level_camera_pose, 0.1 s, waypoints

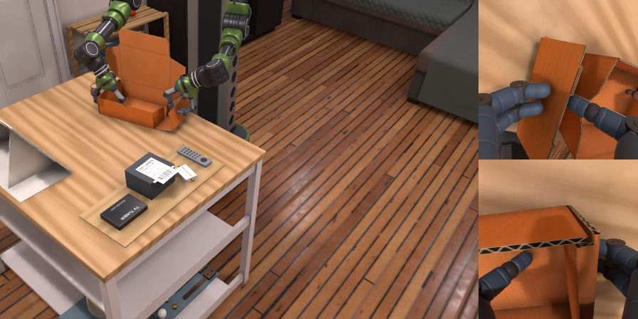R -460 1038 1588, -1 100 7, -93 -3 37, 60, tips 0 -39 138, 12 38 139, -12 38 139. L -187 985 1497, -41 91 -4, -91 -41 12, 20, tips 0 17 130, 12 -17 130, -12 -24 130. Base. Camera 1051, 4 63 78, 100 -6 0
R385759647499600507407497537060t500500500i500500500m500500500 L453746624459591496409459512020t500500500i500500500m500500500 B500500500

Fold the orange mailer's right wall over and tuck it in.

R385762647497600509407494537070t500490502i500499500 L452750625482598494403484517013t500495500i500505500m500501500 B501500500
